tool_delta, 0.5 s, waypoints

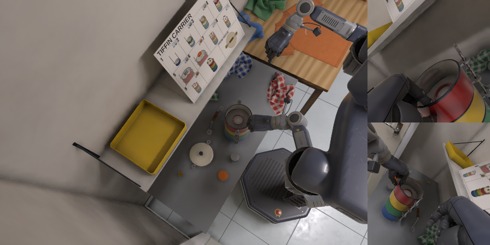R 268 1111 697, -10 99 -9, -75 -14 -65, 24, tips 15 20 124, 15 74 125, 6 44 74, -10 40 66, -22 39 60. L 157 1279 442, -34 94 8, 93 34 -14, 0, tips 13 -40 124, 20 -54 126, 7 -45 63, -10 -43 56, -22 -42 51. Base. Camera 1484, -12 93 34, 99 13 0

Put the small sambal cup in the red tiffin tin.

R500500500500500500501t500501500i500499500m500500500r500500500l500500500 L500500500500500500513t501513500i497487499m500500506r500502506l501502505 B500500500
